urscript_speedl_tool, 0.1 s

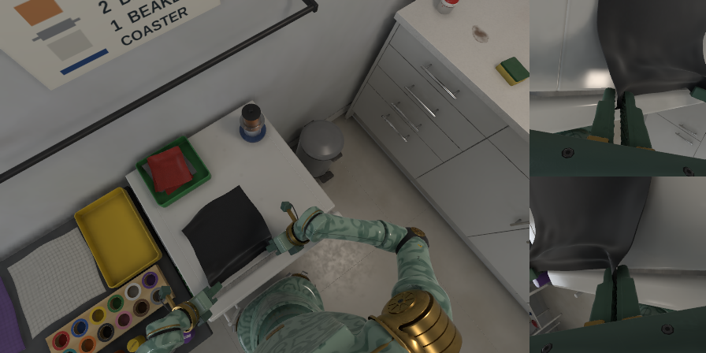R 26 895 55, -52 82 -23, 68 56 46, 2. L -141 891 -63, 41 81 43, 66 -58 47, 8. Base. Camera 1795, 0 95 31, 100 0 0

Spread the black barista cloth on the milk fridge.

speedl(in_tool([0.130, -0.087, -0.100, -0.02, 0.19, -0.02]), a=5) # right
rq_move(255) # right
speedl(in_tool([0.123, 0.088, -0.094, 0.03, 0.22, 0.01]), a=5) # left
rq_move(240) # left
set_base([0.000, 0.000, 0.00])
